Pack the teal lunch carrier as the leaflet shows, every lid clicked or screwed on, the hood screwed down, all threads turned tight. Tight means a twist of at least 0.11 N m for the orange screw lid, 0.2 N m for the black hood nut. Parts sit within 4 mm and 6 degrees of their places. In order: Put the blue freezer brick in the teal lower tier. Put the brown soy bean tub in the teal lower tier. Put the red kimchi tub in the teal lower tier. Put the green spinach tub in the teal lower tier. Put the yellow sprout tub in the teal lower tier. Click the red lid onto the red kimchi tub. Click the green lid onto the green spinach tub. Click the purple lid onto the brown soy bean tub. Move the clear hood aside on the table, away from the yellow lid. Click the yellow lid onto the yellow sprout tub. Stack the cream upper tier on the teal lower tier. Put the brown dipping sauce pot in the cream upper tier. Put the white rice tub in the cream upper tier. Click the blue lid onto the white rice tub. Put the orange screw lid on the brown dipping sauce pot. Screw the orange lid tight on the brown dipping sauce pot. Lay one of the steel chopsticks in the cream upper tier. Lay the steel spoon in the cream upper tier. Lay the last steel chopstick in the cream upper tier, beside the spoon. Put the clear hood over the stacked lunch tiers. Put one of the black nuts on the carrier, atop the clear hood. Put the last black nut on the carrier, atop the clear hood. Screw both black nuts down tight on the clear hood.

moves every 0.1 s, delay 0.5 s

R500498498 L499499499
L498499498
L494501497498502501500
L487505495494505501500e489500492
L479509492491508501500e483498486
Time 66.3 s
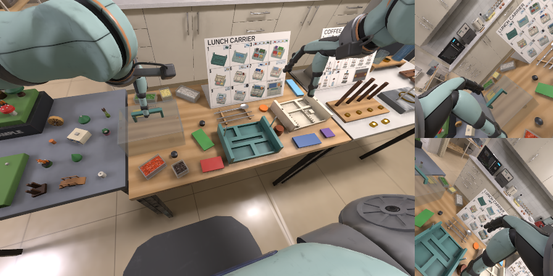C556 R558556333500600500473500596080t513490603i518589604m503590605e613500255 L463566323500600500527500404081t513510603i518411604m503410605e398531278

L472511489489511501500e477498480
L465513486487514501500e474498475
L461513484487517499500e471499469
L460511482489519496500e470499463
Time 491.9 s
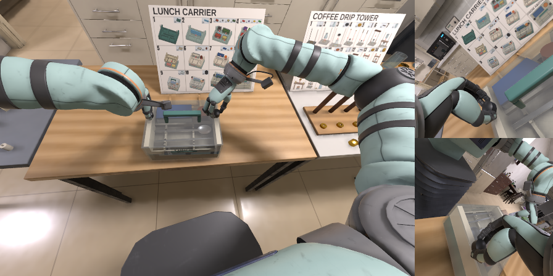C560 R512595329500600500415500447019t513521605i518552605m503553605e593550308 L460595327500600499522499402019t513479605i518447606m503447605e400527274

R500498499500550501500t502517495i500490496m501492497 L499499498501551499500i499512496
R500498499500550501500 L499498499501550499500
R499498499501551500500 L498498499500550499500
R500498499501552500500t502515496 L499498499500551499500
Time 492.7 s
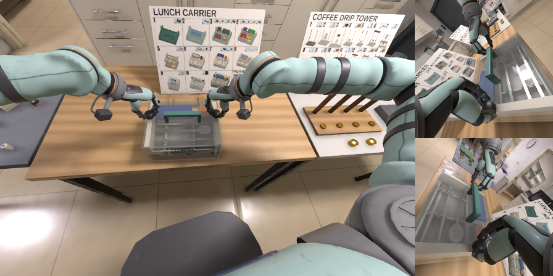C559 R511595329501600499423501564018t512523604i519552605m504554606e603541302 L460595326499600499414498448018t514477604i519446606m503446605e388536266

R500497498501526499500 L500498499500526500500
L500497499500508500500
R500497497500501499500
Lt498486496m501507497
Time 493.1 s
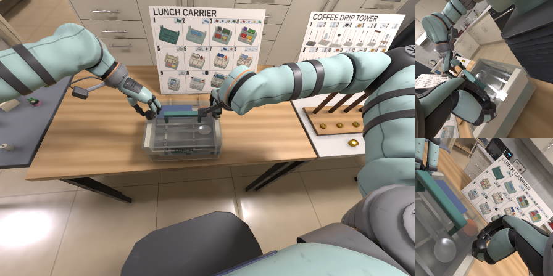C559 R511595330499600499493501600018t513523604i519553605m504554606e590541311 L460595326500600499403500524018t514477604i519446606m503446606e395547273

hold
R500498498500500500500
hold
hold
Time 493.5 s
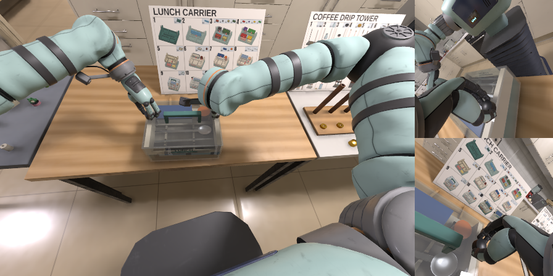C560 R511595330499600500526500597018t513523604i519553605m504554606e578536315 L459595326501600499416501554018t514477604i519446606m503446606e404548279

hold
Rt502511497i499492497m500493497 Lt499489497i499509497m500506498
Rt501504499i499497499m500497499 Lt500496499i500503499m500502499
Rt500499500i500501500m500501500 Lt500501500i500499500m500499500
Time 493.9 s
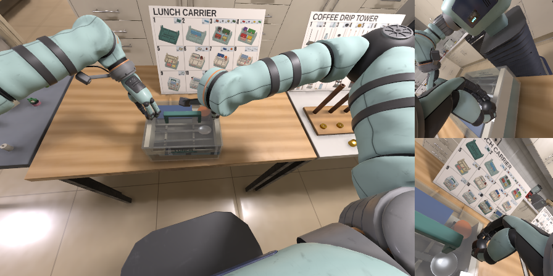C560 R511595330500600500526500597018t513523604i519552605m504554606e578536315 L459595326500600499416501554018t513477604i519446606m503446606e405548279

Rt500499500i500501500 Lt500501500i500499500m500499500
Rt500498500i500501500m500502500 Lt500502500i500499500m500498500
Rt500498500i500502500m500502500 Lt500502500i500498500m500498500
Rt500495500i500506500m500507500 Lt500506500i500493500m500494500
Rt500497500i499506500 Lt499505500i499494499
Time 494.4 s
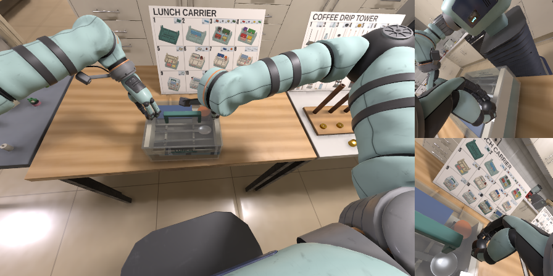C560 R512595330500600500526500597019t513522604i519553605m503554606e578536315 L459595326500600499416501554019t513477604i519446606m503445606e405548279

Rm500503499 Lt499502500m500497499
Li499499500
R500498499500496500500 L501499499501497500500
R500499498500478500500 L501499499501478500500i500501500
R500499497500459500500 L501499499500458501500
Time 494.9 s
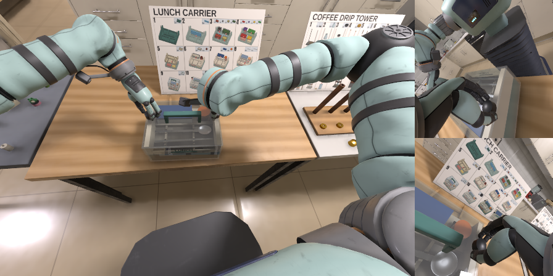C559 R511595330500600500526500597029t513518605i519559605m503560606e578536316 L459595326500600499416501554030t513482604i519440606m503440606e405548279

R500498498500450500500 L501499498500449500500
R501498498500447500500 L501498499500448499500e471487476
R501498498501447501500 L500498499500448499500
R501499498500448501500 L500498500500448500500
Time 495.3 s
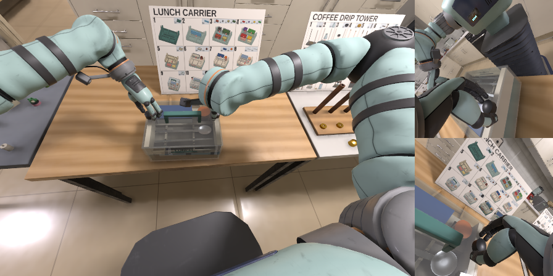C559 R511595330500600500519500598032t513517604i518562605m503562605e579537315 L460595326500600500413500549032t513483604i518438606m503438605e404548279

R501499499500449501500 L500499500501449500500
R500498500500450502500 L500499499501450499500
R500498500500450501500 L500498499501450499500
R500498500499449501500 L500497500501449500500
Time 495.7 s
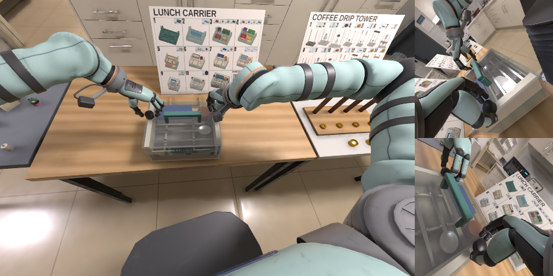C559 R511595329501600499447502585032t513517604i518562605m503562605e596544307 L460595327499600499403499475032t513483604i518439605m503438605e391545270

R500498499499447501500 L500497500501448500500
R500498499499449501500t500503500i500498500m500498500 L500498500501450501500t500498500i500502500m500502500
R500498498499467501500t500506500i500495500m500496500 L500498500501468501500t500495500i500504500m500505500
R499498498500488500500m500496500 L500497500501488501500i500504500
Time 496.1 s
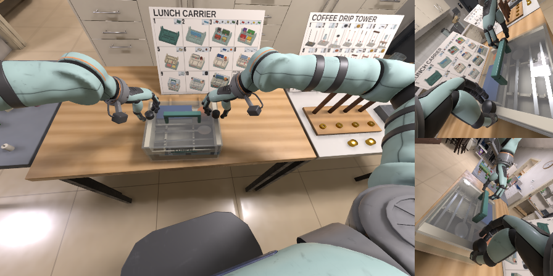C559 R512596329501600500403501523032t513517604i518562605m503562605e603543302 L460596327500600498448499415032t513483604i518439605m503438605e388533267

Rt500505500i500495500m500496500 L499498498t500501500i500504500m500505500
Rt500499500i500495500m500496500 Lt500501500i500504500m500505500
Ri500495500m500496500 Li500504500m500505500
Ri500495500m500496500 Li500504500m500505500
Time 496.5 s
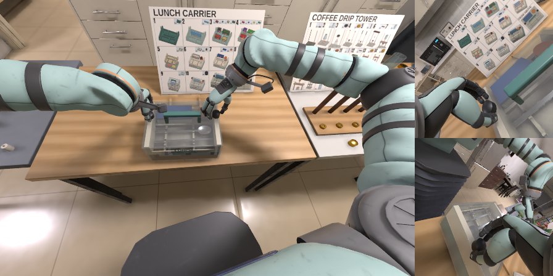C559 R512596329500600500413500451029t513518605i518561605m503561605e596549307 L460595327501600499518499402030t513482604i518440605m503439605e398528273

R500498499i500495500m500496500 Li500504500m501500500
Ri499500500m500495501
Rt500505499i500497499m500499500 Lt501492499i499503499m500502499
Rt500512497i499493497m500498498 Lt501486497i499506497m500505498
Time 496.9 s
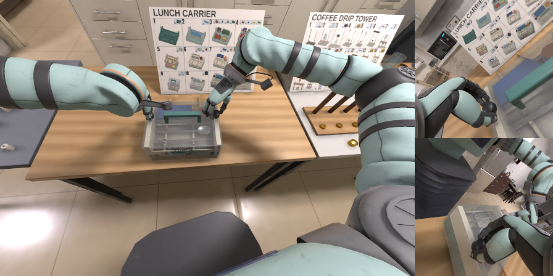C559 R512595329500600500415500447023t513519605i518554605m504555605e594550309 L460595327500600500523500403024t512482605i518445605m503446605e400527275

Rt501514497i500491497m500497498 Lt501484496i499508497m500506498
R500498499500502500500m500497498 L500498499500502500500t501489498i500507498m500505499
R499498499500520500500m500496498 L500498499500519500500
R499498499500541500500i499491497 L500498498500540499500t501489497
R499498499501550500500t501513497 L500498497500550499500t501488497e473512480
R499498499501551500500t501515496i499489496m501495498 L499499497500552500500t500487496i499508497
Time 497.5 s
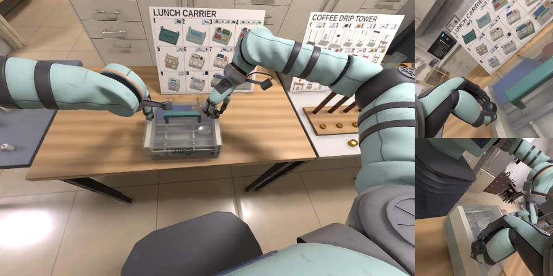C559 R512595329500600500415500447019t513520604i518552605m503553605e594550308 L460595327500600500523500403020t513479604i518447605m503447605e400527275

R500498499500551501500t501516495 L499499498500551499500t500486496i499510497m501506497
R500499499500550501500 L499498499500550498500t500486496i499511496m501507497
R500498499500551500500t503515496m500494498 L499498499501550499500
R499498499501552500500i498488496 L499498499501551499500t499486496
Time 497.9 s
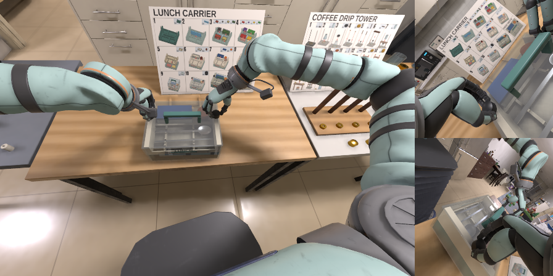C559 R512596329501600500401501486019t513521604i518552605m503553605e599547305 L460595327500600499483499402019t513479604i518447605m503447606e394530271

R499498500501552500500 L499498499500552499500
R500498500501552500500 L499498499499552499500
R500498499501553500500e454489524 L499498499499552499500
R501498499501551499500 L499498498500551499500t496487496e539512527
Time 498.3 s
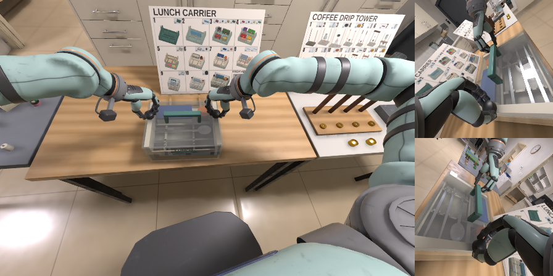C559 R512595329501600499419501559018t511522604i519552605m504554605e603542302 L460595327499600499419499442019t514478604i518447605m503447605e388534266

R501497499501534498500 L499497498500534500500
R501497498501514499500 L499498498500514501500t493488496i500513496
Rt505516496i499491497m500493497
hold
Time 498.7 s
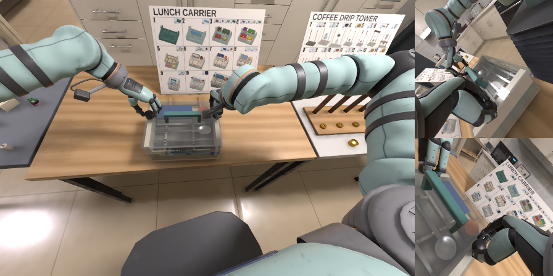C559 R511595330499600499485501599018t512522604i518552605m503554605e592542310 L460595326500600499401500516018t516478604i518446605m503448605e394545272

hold
R500498499500500500500 L500498498500500500500t492488496i499512496
Rt507515496m500492497
L500498499
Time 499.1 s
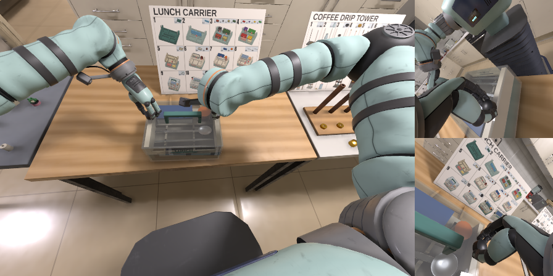C560 R511595330499600500526500597018t510522604i518550605m503554605e578536315 L460595326501600499416501554018t517477604i518446605m503447606e405548279

hold
R500498499500500500500 L500498498500500500500
hold
R501498498t499512497i499492497 Lt492488496i499510496m501508496
hold
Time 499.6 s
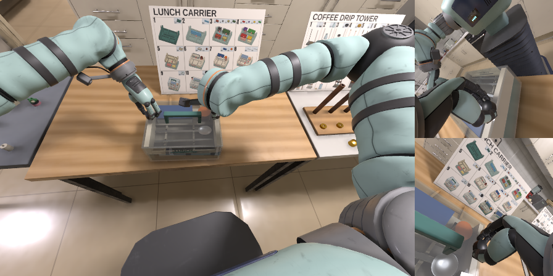C559 R511595330499600501525500597017t511522604i518550605m503554605e578536315 L460595326501600500416501554018t515477604i518447605m503447606e405548279

Rt497510497i499493497m501493497 Lt494489497i499509497m501507497
Rt499505499i500497499m501497499 L500498499t497495499i500504499m500503499
Rt501500500i501500500m500501500 Lt502500500i500500501m500500501
Rt500499500i500501500 Lt502501500i500499500m500499500
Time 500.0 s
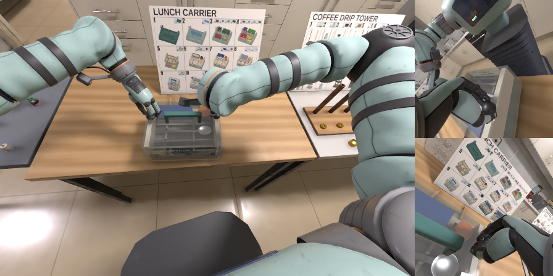C560 R511595330499600501525500597013t517525604i518548605m503553605e578536315 L460595326501600499415501553018t514478604i518447605m503447605e404548279

Rt500499500i500501500m499502500 Lt501501500i500499500m500498500
Rt500498500i499502500m500502500 Lt500502499i500498499m500498499
Rt500496500i500504500m500504500 Lt500504500i500497500m500496500
Rt497492500i500512500m500506500 Lt500505501i500493500m500492500
Rt496494500i500513500m500505500 Lt499503501i499495500m500494500
Rt496497500i500507500m501503500 Lt499500501
Lt499499500
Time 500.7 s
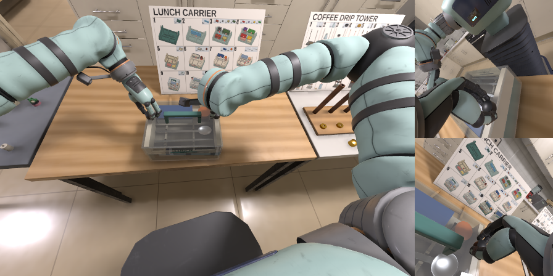C559 R511595330499600501526500597018t518523604i518551605m503556605e578536315 L460595326501600499416501554023t514480604i519444606m503445606e405548279

R500498498500494499500i500499500 L500498499500484501500
R501498497500485499500i500499500 L500498499500460501500
R501498496500480499500 L499498499500447500500
R501498497500479500500t499500500 L500497499501445500500e469486475
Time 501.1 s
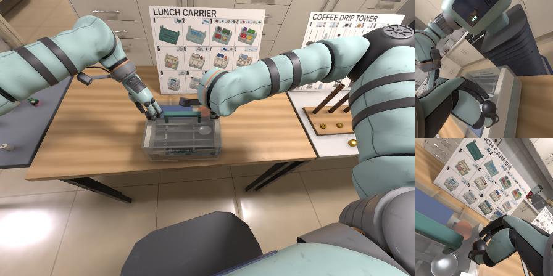C559 R511595330499600501526500597033t515516604i518563605m503561605e578536316 L460595326501600499416501554033t514484605i518439605m503438606e405548279

R500498499500479500500 L500498499501446500500
R500498499500480500500 L500498499501447500500
R501499499500480501500 L501499499500448499500
R501499499500481501500 L501498500501449499500
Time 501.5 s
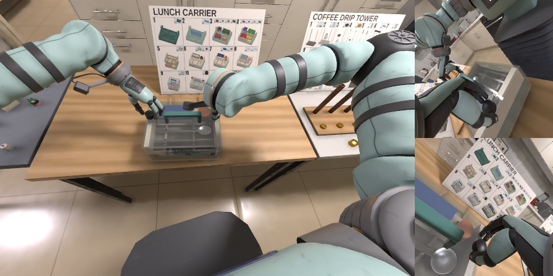C560 R512595329500600500511500599033t514516604i518562605m504562605e581538314 L460595326499600499401499517033t513483605i518438605m503438605e398548275

R500499499500481500500 L501498500501449500500
R500498499500480500500 L500498500501446500500
R500499499500479500500 L500498500501445500500
R500499498500479500500 L500498500501444501500
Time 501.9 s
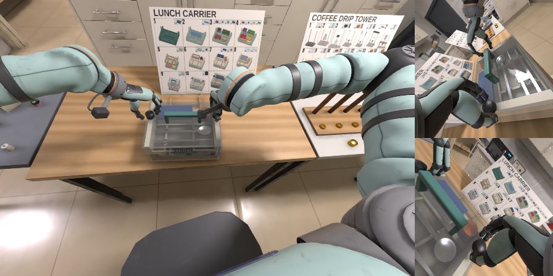C559 R511595330501600500479500598033t513516604i518562605m504562605e590542311 L460596327499600499420498440033t513483605i518438605m503438605e388539267

R500498498500479501500 L500498500500444502500e546480527
R501498499500479501500 L499497500500445502500
R501498499500483500500t500505500i500495500m500495500 L499497500501455502500t500495500i500505500m501506500
R500498499500491500500 L499497499501477502500
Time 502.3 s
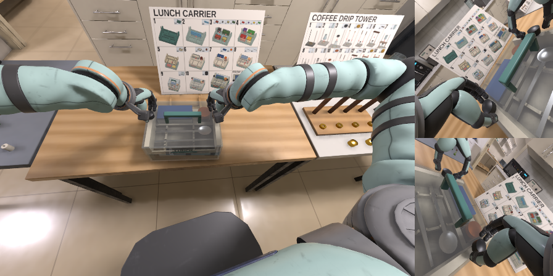C559 R511595329501600500451500587033t513516604i518562605m504562605e597543307 L460596327501600498488498401033t513483605i518438605m503438605e392531269

Rt500505500i500495500m500495500 L499497499t500495500m500506500
R498498498t500504500i500495500m500495500 Lt500495500i500505500m500506500
Rt500499500i500495500m500495500 Lt499500500m500506500
Ri500495500m500495500 Li500505500m500501499
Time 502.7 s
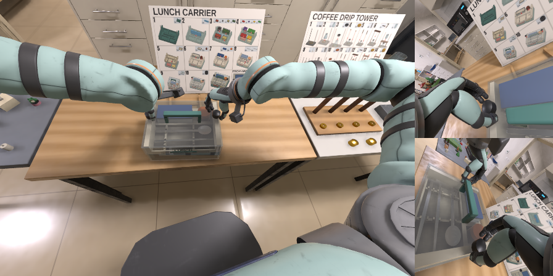C560 R511595329500600500426500567033t513516604i518562605m504562605e602542303 L460595327501600499564498423032t513483605i518439605m503438605e409523279

Rm500500499 Lt500494499i500502500m500502499
Rt501512497i500495498m500497498 Lt501482495i500508497m500505497
Rt502523494i499489496m500494497 Lt502472491i499513495m500509497
Rt503530489i499483493m500490496 Lt502478493i499511496m500508497
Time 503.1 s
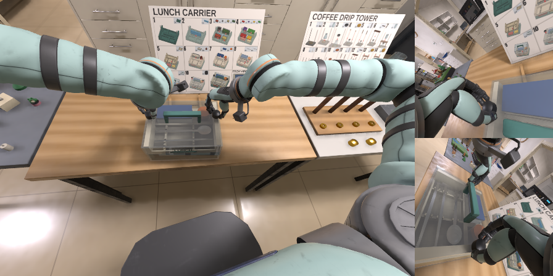C559 R511595329500600500423500564022t512520605i518555605m504555606e602542302 L460595327500600500573500431022t513479605i518445605m503445606e416520281

R500499499500509500500t503528490
R499499499500529499500t502524491i499484494
R499498500500544499500t503526490i499483493m501489496 Lt502478493i500512496
R500498500500549500500t505524491i499485494m501489496 Lt502475491i500514495m501509497
R500498500501540500500t508521493i498488495m501490496 Lt502473489i499515494m501509496
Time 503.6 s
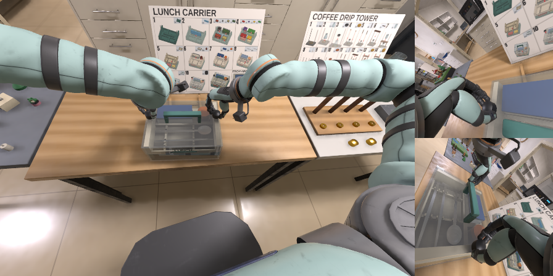C559 R511595329500600500423500564019t512522604i518553605m504554605e602542302 L460595327500600499573500431019t513478605i518447605m503446605e416520281

R500498500502520500500t510524491i497487494m500488495 Lt502471488i499516493m501510496
R501498500501506499500t512526490i497486494m500487495 Lm501509496
Rt513527489 Li499515494
R501497499t514527489
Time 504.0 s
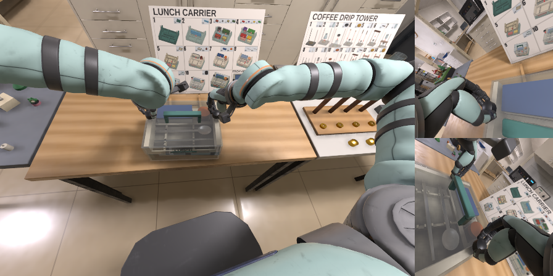C559 R511595329500600499452501588017t508523604i519551605m503555605e597543307 L460595327500600499573500431018t513478605i518447605m503447605e416520281

hold
R500499499500500500500
Rt515527489m500486494
hold
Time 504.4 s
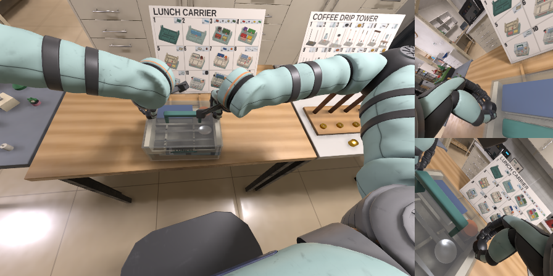C559 R511595329500600500487500599016t506524604i519550604m504555606e589542311 L460595327500600499573500431017t514478605i519448605m503447605e416520281

hold
R500498499500500500500t516527489i498485494
hold
hold
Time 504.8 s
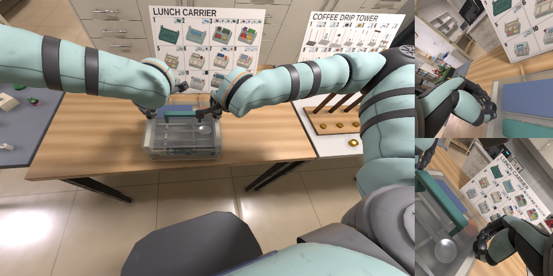C559 R511595329500600501486499599016t506524604i519550604m504555606e589542311 L460595327500600500573500431018t514477605i519448605m504447605e416520281

Rt494519492i498487495m500488496
Ri498489496m500492498
Rt493508496i498490496
R500498497t495509494i498490496m500492497
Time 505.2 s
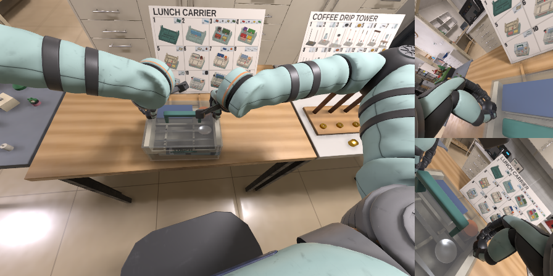C559 R511595329500600501486499599015t513524604i519550604m504555606e588542311 L460595327500600500573500431018t514477605i519448605m504447605e416520281

Rm501491496
Rt497506495i500492496m501494497
Rt495494500i501501500m500503500 Lt504471488
Rt493478504i501515503m499512501
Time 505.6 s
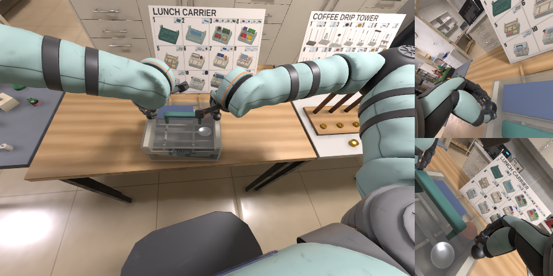C560 R511595329500600501486499599000t522542599i518543603m503547604e588542311 L460595327500600499573500431018t513478605i519448605m504447605e416520281

Rt493473505i501522504m499517502
Rt491469506i501519503
Rt490471506i502510501
Rt488471505i502502500m500503500 L497497499
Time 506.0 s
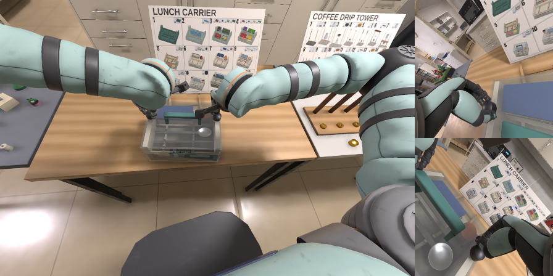C560 R511595329500600501486499599000t521542598i514543603m504544604e588542311 L460595327500600499573500431018t513478605i519448605m504447605e416520281

Rt487471504 Lm500507497
Rt486471503i501499499
Rt485472502
R502502494499490500500t484472501i500499499
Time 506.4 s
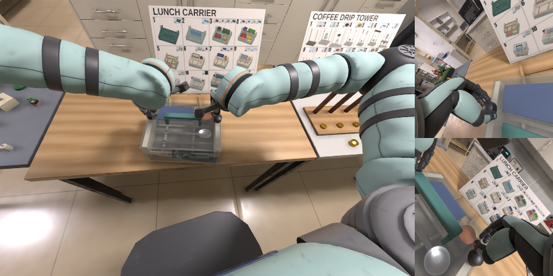C560 R511595330500600501487499599016t520532599i515562607m503559605e588542311 L460595327500600499572499431018t513479605i519449605m504448605e416520281

R503502494499471500500t483472500 Lm500505498
R505502494499456499500t482472499
R506502494500450499500t479471498i500499500
R506501496501458501500t487491502i501494500m500495500 Lt502469488m500506497
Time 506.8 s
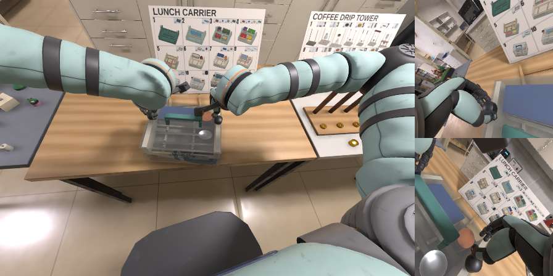C560 R511594330500600501487499599025t518525602i517564607m503562605e588541311 L461595327500600499572499431018t513479605i519449604m504449604e416520281

R507502499501478501500t490495502
Rt495493503i500493500m500495500
Rt502497501i500493500m500494500
Rt502503500i500493500m500495500
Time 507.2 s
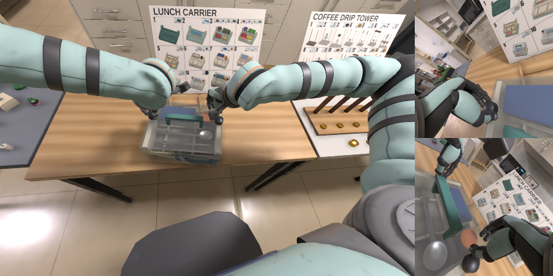C560 R510594329500600499452501588023t521526603i517563606m503562605e597543307 L461595327501600499572499431018t514480605i519450604m504450604e417520281

Rt502504500i500493500m500494500
Rt502504500i500493499m500494499
Rt502504500i500493499m500494499
R499498498t502504500i500494500m500495500
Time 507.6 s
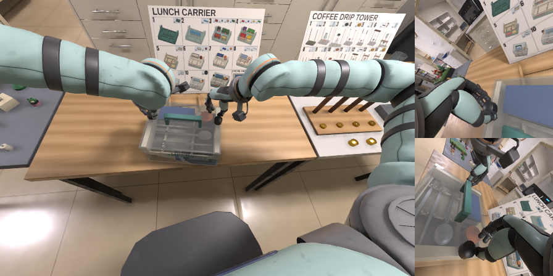C560 R511595329500600500424500565018t510527604i518557606m503557605e602543302 L460595327500600499572500431017t513479605i519449604m503450604e415520281

Rt501504500i500496500m500496500
Rt501504500m500495500
Rt501502500m500499500
Rt502507498i499494498m501498499 L498497499500509500500
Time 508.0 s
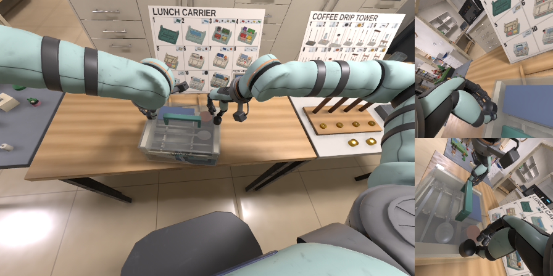C560 R512595329500600500423500564007t511529604i518548606m503550605e602543302 L460595327500600499573499431017t513479605i519449604m503450604e415520281

Rt503516493i498488495m501496497 L499497499500528500500
Rt503519491i498485493m501494497 L499497499500543499500
Rt502510496i500491496m500497499 L499498499500549499500t501472489i498516493m501508496
Rt502501500i502497499m499501501 L499497499501540500500
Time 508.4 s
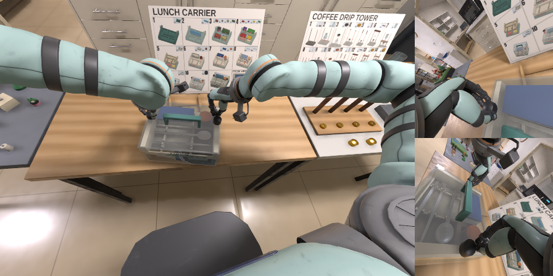C560 R511595329500600500423500564000t512534604i518543606m503544605e602543302 L460595327500600499573500431017t513479605i519449605m503449604e415520281

Rt502500500i501499500 L500497499501521500500t496474490i498518493
L500497499
Rt501501499 Lt494474490
Rt501502499
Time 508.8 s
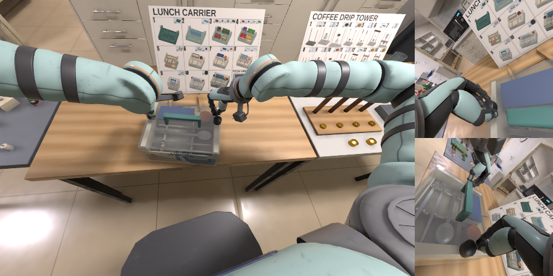C559 R511595329500600500423500564000t511537603i516542605m504542604e602543302 L460595327500600499543499409017t518477604i519447605m503449604e405525278

Lt493474490i499519492
Ri499498499
R500499499 Lt492474490
hold
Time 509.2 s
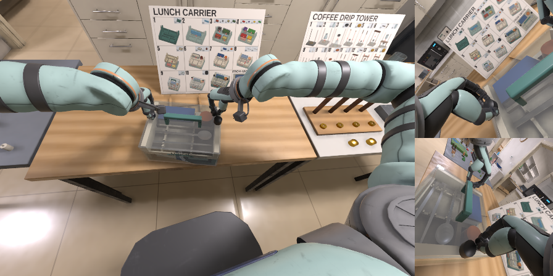C559 R512595329500600500423500564000t512535604i519543606m503543605e603543302 L460595327499600499507499400016t520477604i518446605m503450604e397530273

hold
R499492499 Lt496479493i497514495m501507498
R499486499 Lt498491498i499505498m500503499
R500484498t501497501i500503501m500505501 Lt501500500i501500500m500499500
